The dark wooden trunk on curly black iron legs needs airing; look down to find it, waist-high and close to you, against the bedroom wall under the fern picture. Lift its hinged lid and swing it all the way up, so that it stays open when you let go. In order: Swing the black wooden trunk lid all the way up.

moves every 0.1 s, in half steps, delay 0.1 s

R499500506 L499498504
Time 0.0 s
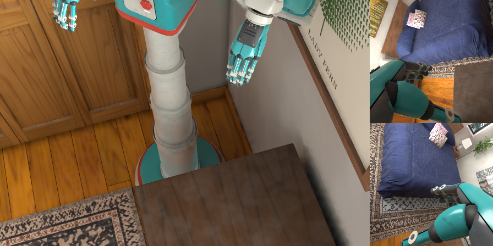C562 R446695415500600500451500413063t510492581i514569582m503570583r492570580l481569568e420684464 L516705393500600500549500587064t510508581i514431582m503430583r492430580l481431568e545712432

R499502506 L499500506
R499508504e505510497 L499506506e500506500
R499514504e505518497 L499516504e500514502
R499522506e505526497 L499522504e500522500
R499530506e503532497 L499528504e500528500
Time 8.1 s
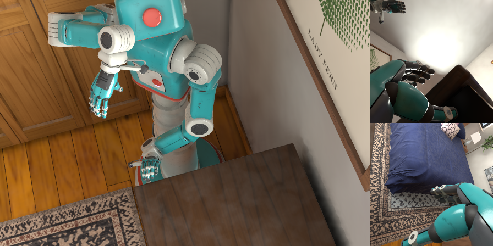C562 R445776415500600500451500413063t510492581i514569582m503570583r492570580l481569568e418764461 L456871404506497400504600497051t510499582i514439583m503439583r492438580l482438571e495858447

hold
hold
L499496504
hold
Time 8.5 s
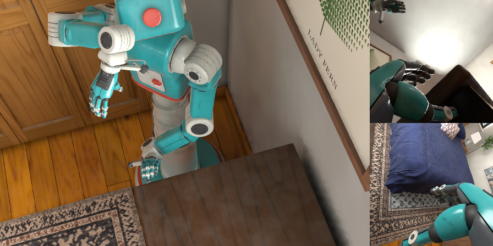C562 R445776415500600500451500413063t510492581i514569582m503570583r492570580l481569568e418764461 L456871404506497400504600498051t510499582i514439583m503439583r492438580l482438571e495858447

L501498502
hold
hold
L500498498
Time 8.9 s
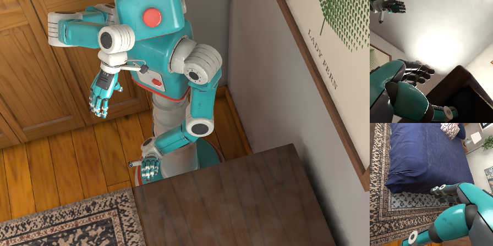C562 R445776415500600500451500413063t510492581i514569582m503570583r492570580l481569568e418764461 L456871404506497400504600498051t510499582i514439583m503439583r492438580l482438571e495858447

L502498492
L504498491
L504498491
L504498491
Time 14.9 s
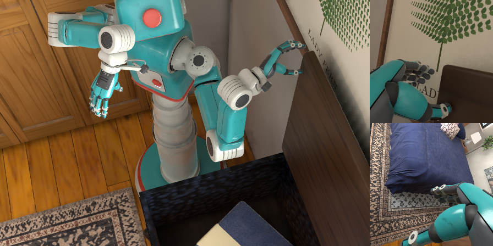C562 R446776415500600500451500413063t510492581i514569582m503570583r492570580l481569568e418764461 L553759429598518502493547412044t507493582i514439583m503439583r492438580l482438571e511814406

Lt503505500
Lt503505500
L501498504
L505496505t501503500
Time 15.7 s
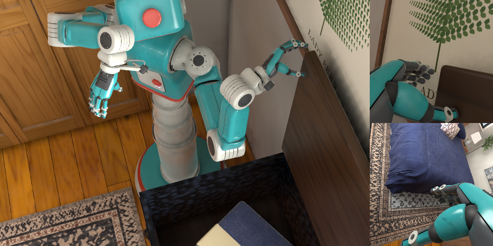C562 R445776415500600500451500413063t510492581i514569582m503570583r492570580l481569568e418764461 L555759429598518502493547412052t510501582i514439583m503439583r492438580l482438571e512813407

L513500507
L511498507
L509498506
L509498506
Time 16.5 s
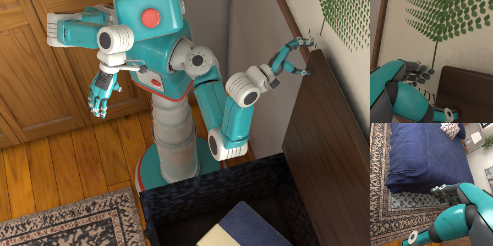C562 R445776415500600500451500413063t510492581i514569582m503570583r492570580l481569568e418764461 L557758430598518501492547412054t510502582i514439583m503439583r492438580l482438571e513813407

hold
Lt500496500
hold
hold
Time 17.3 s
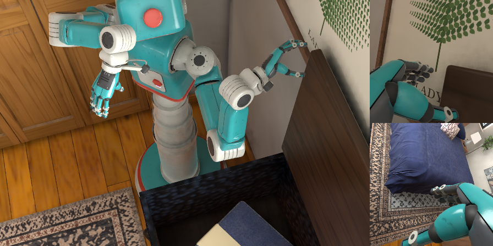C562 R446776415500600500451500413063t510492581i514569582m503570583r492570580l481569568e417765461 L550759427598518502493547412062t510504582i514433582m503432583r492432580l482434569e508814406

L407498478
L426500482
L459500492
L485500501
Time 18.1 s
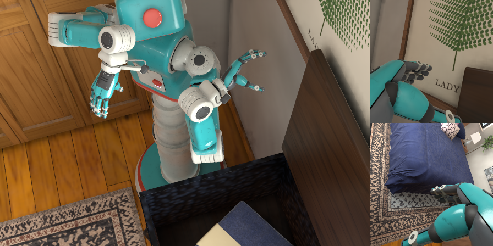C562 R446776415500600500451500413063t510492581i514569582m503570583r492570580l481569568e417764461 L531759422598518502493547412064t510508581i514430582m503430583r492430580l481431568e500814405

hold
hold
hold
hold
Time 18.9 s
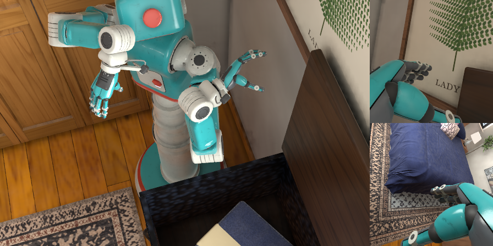C562 R446776415500600500451500413063t510492581i514569582m503570583r492570580l481569568e417764461 L531759422598518502493547412064t510508581i514430582m503430583r492430580l481431568e500814405

hold
hold
hold
hold
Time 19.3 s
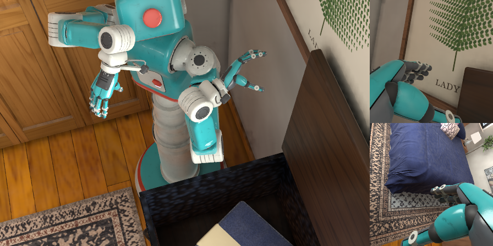C562 R446776415500600500451500413063t510492581i514569582m503570583r492570580l481569568e417764461 L531759422598518502493547412064t510508581i514430582m503430583r492430580l481431568e500814405

hold
hold
hold
hold
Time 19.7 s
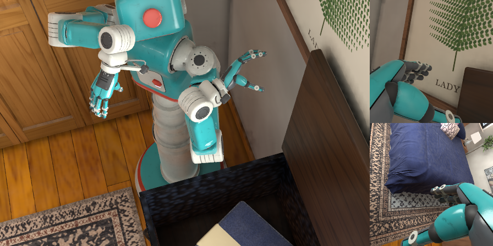C562 R446776415500600500451500413063t510492581i514569582m503570583r492570580l481569568e417764461 L531759422598518502493547412064t510508581i514430582m503430583r492430580l481431568e500814405

done
